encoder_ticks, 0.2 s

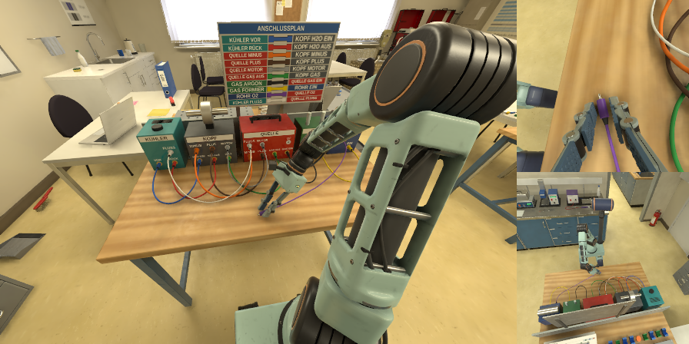R joints 38 23 26 118 23 61 -135, 383 38 25, -17 54 -82, 95 30 0, 24. Torso joints 252. Base. Head -9 41. Camera 3 122 547, 74 -11 -66, -15 -99 0
2483,2314,2346,3393,2305,2740,516,24,252,0,0,2048,1950,2517

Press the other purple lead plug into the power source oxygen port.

2483,2313,2347,3393,2305,2739,516,24,252,0,0,2048,1951,2517
